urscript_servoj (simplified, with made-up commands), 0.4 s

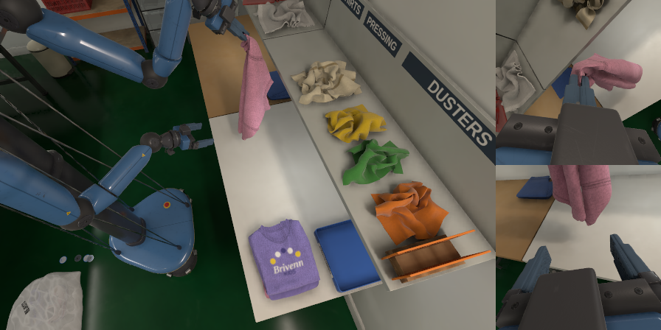R joints -47 -8 101 -37 -38 42, 477 84 214, 83 34 -44, 38 -92 0, 92. L joints -5 43 110 -4 -111 -54, 680 180 553, 67 1 -74, -61 -56 -56, 4. Torso joints 831. Base. Camera 547 -572 1002, 8 51 -86, 98 -21 -3
right: servoj([-0.8134, -0.1335, 1.7640, -0.6428, -0.6583, 0.7341])
right: rq_move(6)
left: servoj([-0.0831, 0.7466, 1.9196, -0.0657, -1.9344, -0.9346])
left: rq_move(244)
set_torso([0.831])
set_base([0.000, 0.000, 0.0000])

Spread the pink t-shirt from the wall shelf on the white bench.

left: servoj([-0.0801, 0.7464, 1.9217, -0.0565, -1.9378, -0.9153])
left: rq_move(255)
